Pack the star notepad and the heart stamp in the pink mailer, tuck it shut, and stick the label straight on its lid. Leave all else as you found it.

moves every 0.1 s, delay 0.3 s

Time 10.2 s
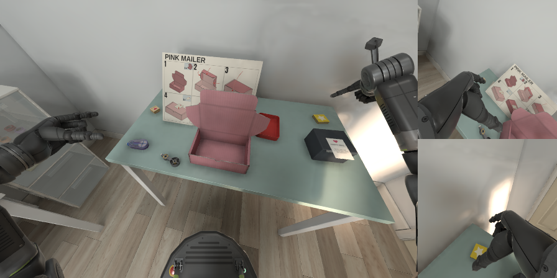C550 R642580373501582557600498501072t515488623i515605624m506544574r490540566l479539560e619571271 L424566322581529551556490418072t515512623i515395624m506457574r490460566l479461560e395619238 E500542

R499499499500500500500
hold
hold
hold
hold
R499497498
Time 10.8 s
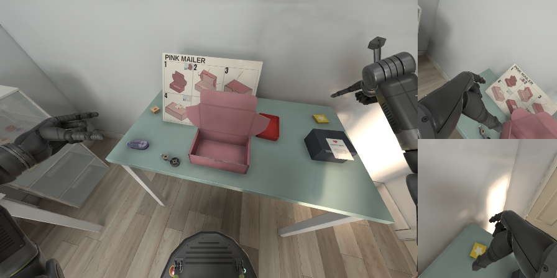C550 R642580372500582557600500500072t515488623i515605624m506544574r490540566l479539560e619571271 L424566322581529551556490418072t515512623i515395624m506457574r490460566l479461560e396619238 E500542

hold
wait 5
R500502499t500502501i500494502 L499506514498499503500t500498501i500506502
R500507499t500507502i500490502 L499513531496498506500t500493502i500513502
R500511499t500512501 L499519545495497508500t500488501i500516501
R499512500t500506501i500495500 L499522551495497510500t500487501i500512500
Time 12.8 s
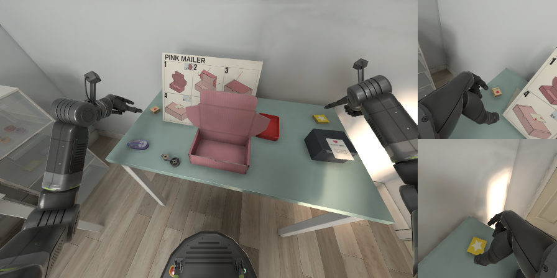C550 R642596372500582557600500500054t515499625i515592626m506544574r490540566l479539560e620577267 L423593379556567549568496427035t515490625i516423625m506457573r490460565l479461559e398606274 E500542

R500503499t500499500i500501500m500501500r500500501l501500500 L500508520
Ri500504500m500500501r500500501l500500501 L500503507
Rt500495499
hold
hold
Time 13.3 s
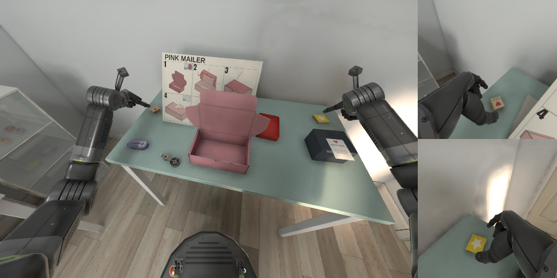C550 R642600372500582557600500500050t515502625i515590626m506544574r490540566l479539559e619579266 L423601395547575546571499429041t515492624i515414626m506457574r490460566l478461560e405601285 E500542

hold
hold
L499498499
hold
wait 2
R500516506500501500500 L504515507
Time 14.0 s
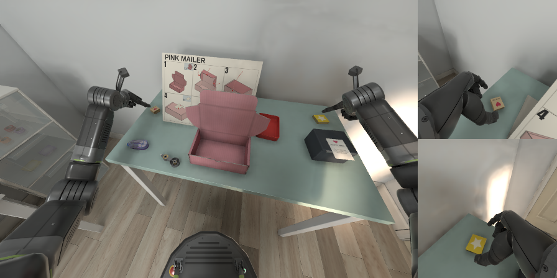C550 R642600372500582557600500500053t515500624i515593626m506544574r490540566l478539560e619579266 L424601395547575547571500429041t515492624i515414626m506457574r490460566l478461560e405601285 E500542

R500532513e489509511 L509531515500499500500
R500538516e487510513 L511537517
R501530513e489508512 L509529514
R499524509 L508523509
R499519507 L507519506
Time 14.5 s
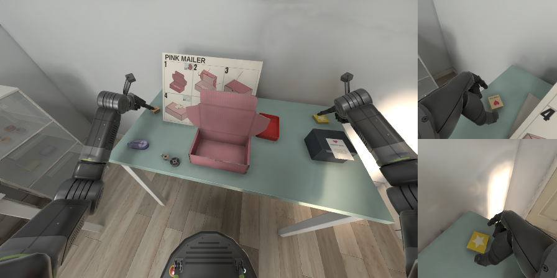C550 R643610376501582557600500499053t515500624i515593626m506544574r490540566l478539560e616581270 L427611400547575547571499430041t515492624i515414626m506457574r490460566l478461560e410602286 E500542

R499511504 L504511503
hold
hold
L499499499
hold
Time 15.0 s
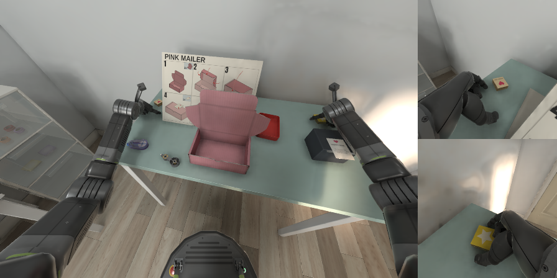C550 R643619380501582557600500499053t515500624i515593626m506544574r490540566l478539560e613584273 L430619403547575547571500430041t515492624i515414626m506457574r490460566l478461560e414604287 E500542

L499490500
L499474501
L497465509501499500500
L494468524501498500500
L494482532500497500500
L498499530
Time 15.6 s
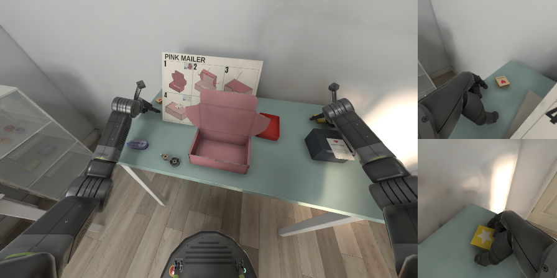C550 R643619380501582557600500499053t515500624i515593626m506544574r490540566l478539560e613584273 L429613404547575547571500430041t515492624i515414626m506457574r490460566l478461560e414600290 E500542

L502514522
L505521514501499500500
L507523509
L508523508
L506518506
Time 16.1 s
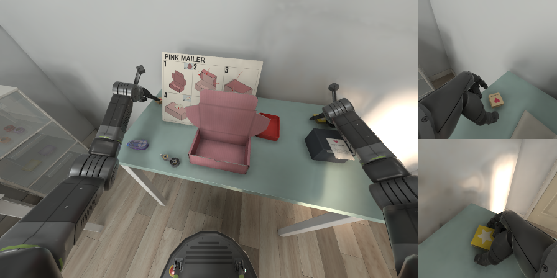C550 R643619379501582557600500499053t515500624i515593626m506544574r490540566l478539560e613584273 L429610418545575548573499432041t515492624i515414626m506457574r490460566l478461560e421590299 E500542

L503509502
hold
hold
hold
hold
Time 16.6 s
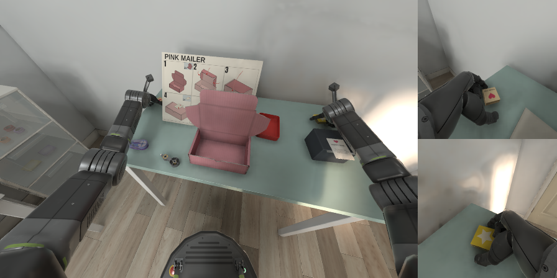C550 R643619379501582557600500499053t515500624i515593626m506544574r490540566l478539560e613584272 L432619421545574549574500432041t515492624i515414626m506457574r490460566l478461560e426589301 E500542

hold
hold
L498499499
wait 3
L499499503500501500500
L499499506
L500499505
hold
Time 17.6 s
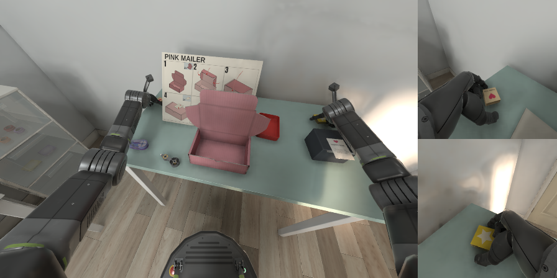C550 R643619379501582557600500499053t515500624i515593626m506544574r490540566l478539560e613584273 L432619421545574549574500432041t515492624i515414626m506457574r490460566l478461560e426588302 E500542

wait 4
L499499498
hold
hold
Rt500504500i500499499 Lt500496501i500502500
Rt500507500i500497499 Lt500494501i500504500
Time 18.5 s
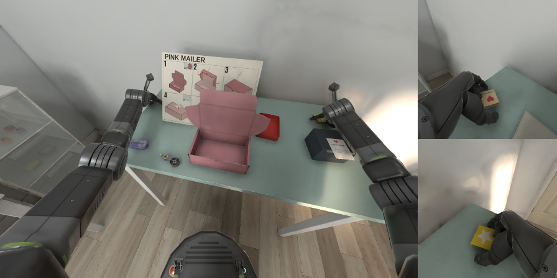C550 R643619379501582557600500499053t515500624i515593626m506544574r490540566l478539560e613584273 L432619423545575549573500432041t515492624i515414626m506457574r490460566l478461560e427585303 E500542

Ri500496500
Rt500506500i500493500 Lt499497500i500504500
Rt500506500i500493500 Lt499498500i500505500
Rt500506500 Li500505500
Ri500494500 L500499498t499497500i500505500
Rt499504500i500494500 Li500505500
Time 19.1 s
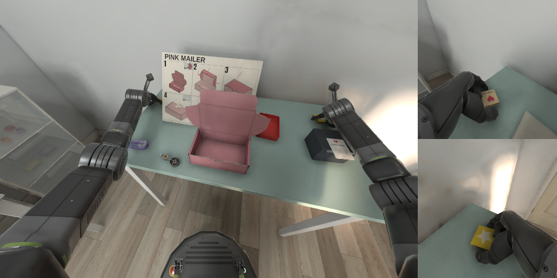C550 R643619379501582557600500499041t516508624i515585625m506544574r490540566l478539560e613584273 L432619423545574549573500432034t516487625i515420626m506457574r490460566l478461560e427585303 E500542

Rt499504500 Lt499496500i500505500
Rt499499500i500500501 Lt499495500i500506500
Rt499504500i500495500l501500499 L499499499t499495500i500506500
Rt500510499i501489499m500500497r500500497l501500498 Lt499495500i500506500
Rt501515499i501485498l501500497 Lt499494499i500506499
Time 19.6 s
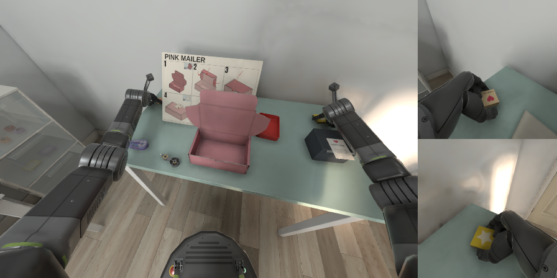C550 R643619380501582557600500499035t516512624i515580625m506544574r490540566l478539560e613584273 L432619423545575549573500432027t516484625i515427626m506457574r490460566l478461560e427585303 E500542

Ri501487498m500500497r500500497 Lt499496499i500503499
Rt501517498i501485498m500500497r500500497l501500497 Lt500491498i501508498m500500499r500500498l501500499
Rm500500497r500500497 Lt500488498i501511498m500500497r500500497l501500497
Rm500500497r500500497l500500498 Lt500492499i501507499
Rm500500497r500500497l500500498 Lm500500497r500500497l501500497
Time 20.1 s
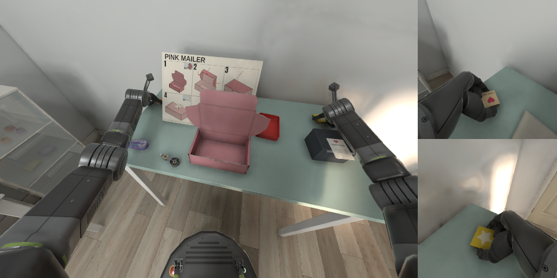C550 R643619380501582557600500499033t516513624i515578625m506544570r490540562l479539556e613584273 L432619423545575549573500432022t516480625i515431625m506457574r490460566l479461559e427585303 E500542

Lt500493499m500500497r500500497l500500498
Rt500515498m500500497r500501498l500501498 Lm500500497l500500498
Lm500500497r500500497l500499498
Rm500500497r500501498l500501498
R499490499 L499491498m500500497r500499498
R499475499 L499478498
R493462493500497500500m500501499r499502499l500501499 L498466493500502500500m500499498l500499499
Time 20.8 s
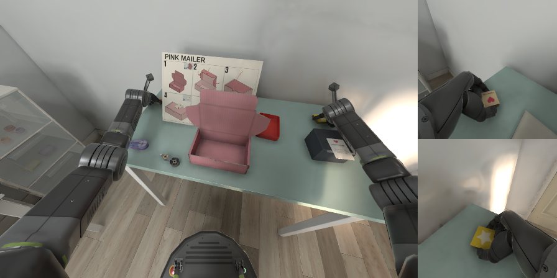C550 R643619379501582557600500499032t516513624i515578625m506544565r490541558l479541552e613584273 L432619423545575549573500432021t516480625i516431626m506456568r490460560l479460554e427585303 E500542

R483460483500491500500 L497463483500506500500r499499499
R473464473500485500500 L495467470500509499500t500492499i500508498e471515483
R465468466500481500500 L494471459500513499500t501491498i501509497r500499499l500500499
R460472462500478500500e527483461 L493476451500516500500t501489498i501511497m500500499r500499498
R458473461500477501500e525478461 L493477449500517500500t501487497i502512497l500500499
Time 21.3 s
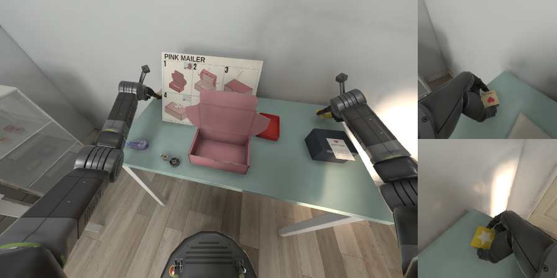C550 R638605375496582557600500507033t515513624i515578625m506545562r490542556l478542551e619580265 L431606418548575546570500428022t516480625i515431626m506456565r490459558l479459553e419589299 E500542

R458474462500477501500e522474462 L494478449500517499500t501486497i502513497m500499498r500499498l500499499
R458474463499476501500 L497479449500518499500t501485497i502514497
R457474464499476501500 L500481448500518499500
R456475465500475501500 L504482448500518500500i502515496
R453476466500474500500 L509485448499518500500
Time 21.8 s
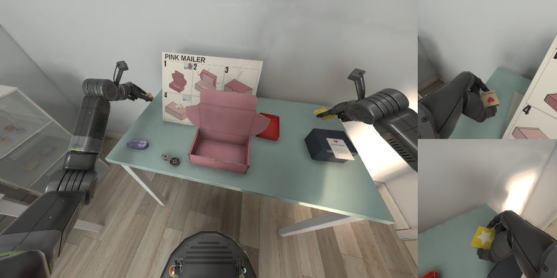C550 R617591357475582552590499543033t515513624i515578625m506545562r490543556l478542551e631568246 L428594394558574533548500413021t516479624i515432625m506455563r490458556l478458551e401597285 E500542

R452477468500474500500 L513488449499517499500
R450479471499472501500 L517491450499517499500
R448481474500471501500 L521493451500517499500
R446482477500470501500 L525495452500517499500
R444483479500469501500t502515498 L528496452499516499500
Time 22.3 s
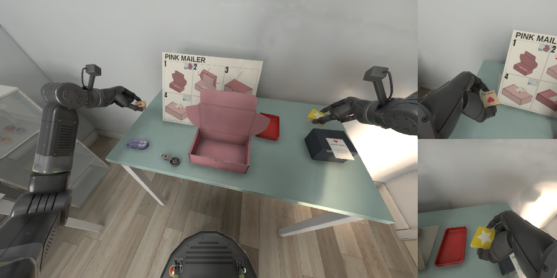C550 R593580340456582536563500578033t515513624i515578625m506545562r490543556l478542551e635556234 L432587367565575514520500402021t516479624i515432625m506455563r490457556l478458551e391599274 E500542

R442485482500469501500 L528497453499516500500
R441487485500468501500 L528498454499516500500
R444488486500470501500e483524545 L526498458500515499500
R452490488500474500500 L523498464500512499500
R466492491500482500500 L516498474500509499500
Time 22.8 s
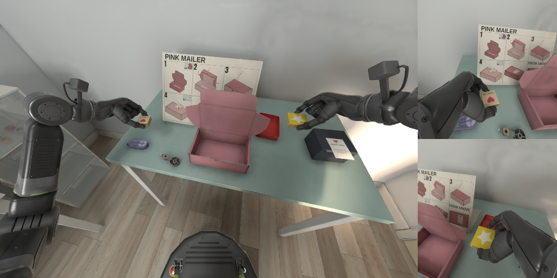C550 R563572329444582508514500599033t516514624i515578625m506545562r490543556l478542551e632565246 L445585341566575495492500400021t516479624i515432625m506455563r490457556l478458551e387602265 E500542

R484495495 L507499487
R496498498500498501500 Lt501488498i501512497
Lt501492499i501508498
R501499499 Lt501494499i501506498m500501501r500500501
Li501506499l501501501
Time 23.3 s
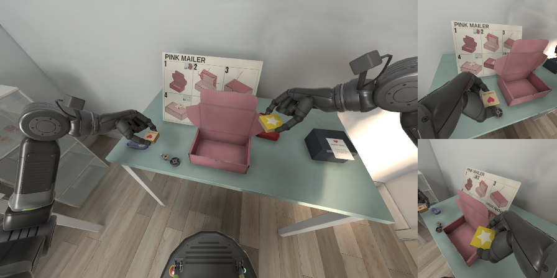C550 R546568325444582489482500598033t516514624i515578625m506545562r490543556l478542551e627570259 L453585327565575485477500403021t516479624i515432625m506455563r490457556l478458551e387604262 E500542

Lm500501502
L501498500t500493499r500500501
hold
hold
hold
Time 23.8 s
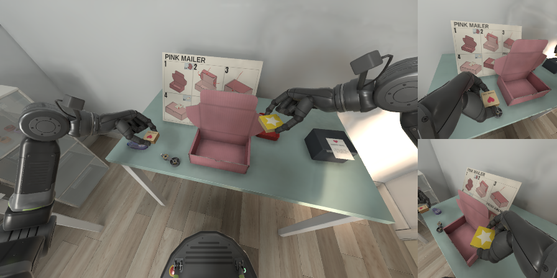C550 R546568325443582489482500598033t516514624i515578625m506545562r490543556l478542551e627570259 L453585327565574485477500403022t516480624i515431625m506456564r490457557l479459552e387604262 E500542

Rt500515498 B497503495
B489510481
L498499498500500500500 B478520463
B470529449
B466532444
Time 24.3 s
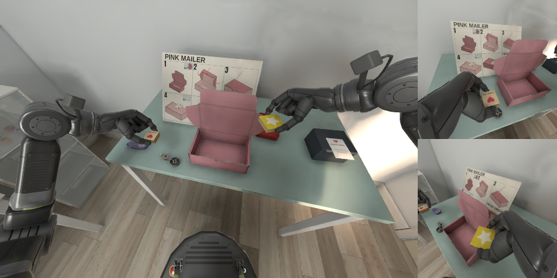C550 R546569324443582489482501598033t516514624i515578625m506545562r490543556l478542551e626570255 L453585327565574485477500403022t516480624i515431626m506456565r490458558l479459552e386604262 E500542

B469529449
B476522460
B487512477
hold
hold
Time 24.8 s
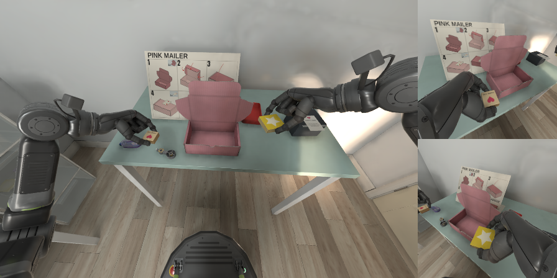C550 R546568325444582490482500598033t515514624i515578625m506545562r490543556l478542551e627570258 L454585328565574485477500403022t516480624i515431626m506456565r490458558l479459552e388604264 E500542

hold
hold
hold
hold
hold
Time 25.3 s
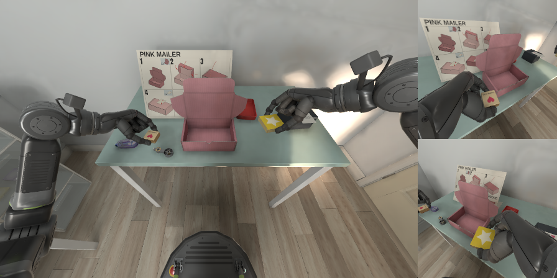C550 R546569325443582489482500598033t515514624i515578625m506545562r490543556l478542551e626570258 L453585327565574484477500403022t516480624i515431626m506456565r490458558l479459552e387604262 E500542

hold
hold
hold
R485508507500502500500 L501500506500498500500
R470518517500503500500 L502501513500496501500
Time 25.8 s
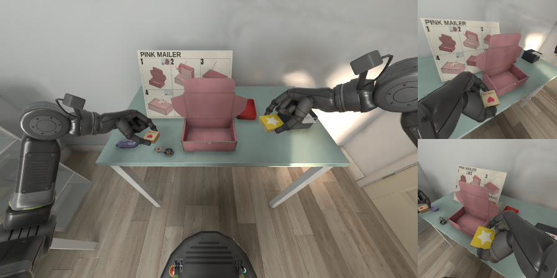C550 R546568325443582489482500598033t515514624i515578625m506545562r490543556l478542551e627570259 L453585327565574484477500403022t516480624i515431626m506456565r490458558l479459552e387604262 E500542

R458526524500504500500 L503503521500495501500
R454528528501506500500 L503503524501494501500
R451529528501506500500 L504503526501493501500
R452528527501506500500 L505502526501493501500t501493499i501508498
R451529528500506500500 L505502526500493501500
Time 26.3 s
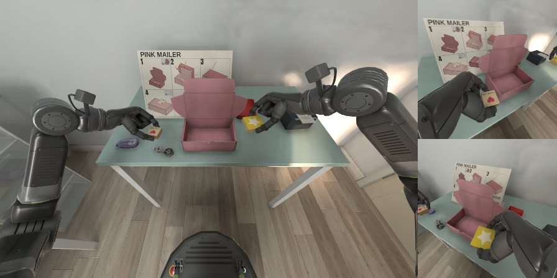C550 R531578334443582492487501599033t515514624i515578625m506545562r490543556l478542551e617578272 L455586335565575489483500401022t516480624i515431626m506456565r490458558l479459552e390603267 E500542

R452529528500506500500 L504503524500494501500t501492499i501509498
R458526524501506500500 L503502519501495501500t501490499i501510498m500500499r499500499
R466521519501505500500 L503501515501495501500t500493499i500507498
R481512511 L503500508
R494504504 Lm500500501r500500501
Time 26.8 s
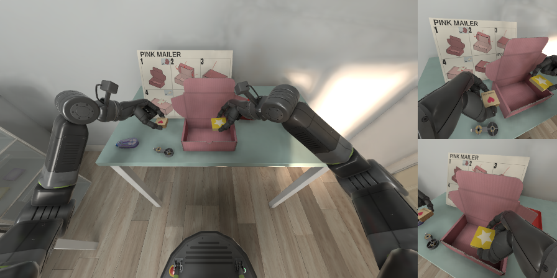C550 R507593349443582497497501600033t515514624i515578625m506545562r490543556l478542551e596588287 L458588348565576496494500400021t516480624i515432625m506456565r490458557l479459552e395603273 E500542

R501500500501501500500 Li501507499
hold
L500499499
R497505500
R491517500
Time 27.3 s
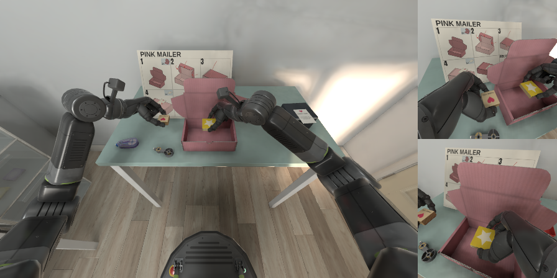C550 R502597353443582500499500600033t515514624i515578625m506545562r490543556l478542551e591590289 L458589351564577498497500400022t516480624i515431625m506456565r490458558l479459552e396603275 E500542

R487528500
R485532501e489513497
R487530501500501500500
R490523500
R494519499
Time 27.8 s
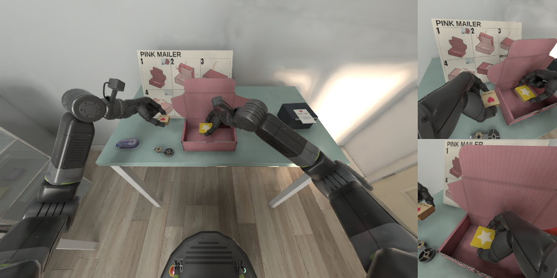C550 R497607353443582500499500600033t515514624i515578625m506545562r490543556l478542551e588594288 L458589351564577498497500400022t516480624i515431625m506456565r490458558l479459552e396603275 E500542

R496516499
R498513499
hold
hold
Lt499493499
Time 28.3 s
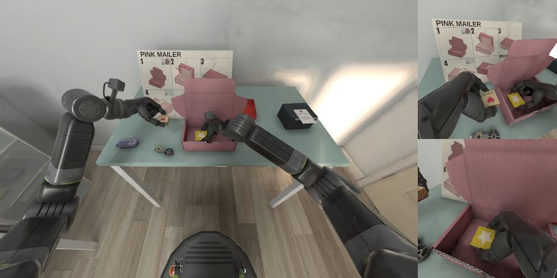C550 R494618354443582500500500600033t515514624i515578625m506545562r490543556l478542551e585599286 L458589351564577498497500400022t516480624i515431625m506456565r490458558l479459552e396603275 E500542

hold
hold
hold
hold
R502499500
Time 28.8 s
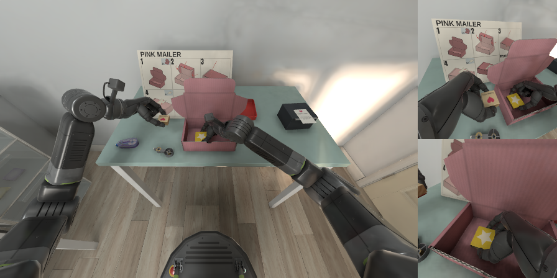C550 R494618354443582500500500600033t515514624i515578625m506545562r490543556l478542551e585599286 L458589351564577498497500400022t515480624i515431625m506456565r490458558l479459552e396603275 E500542

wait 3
Rt500508499i501492499
Rt499500500i500499500
Rt500499500i500501500
Rt500499500i500502500
Rt501498500i500502500
Rt500497500i500503500
Rt500492500i500508500m500499504r500500503l500499503
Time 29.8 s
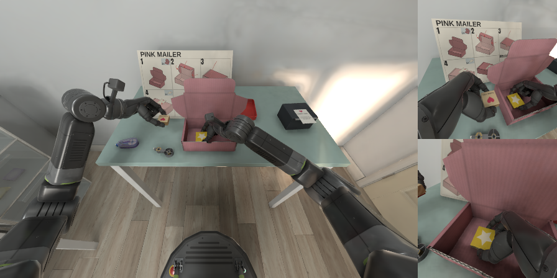C550 R494618354443582500500500600036t515512624i515580625m506545562r490543556l478542551e585599286 L458589351564577498497500400022t515480624i515431625m506456565r490458558l479459552e396603275 E500542

Rt500494500m500499506r500499504
Rm500501507r500498507l501498506
Rm500500506l500499504
R504490498m500500505r500500504l500500503 L511500500
R509474498m500499504r500500502l500500502 L528504501500501499500
R517460496r500500502 L544507502
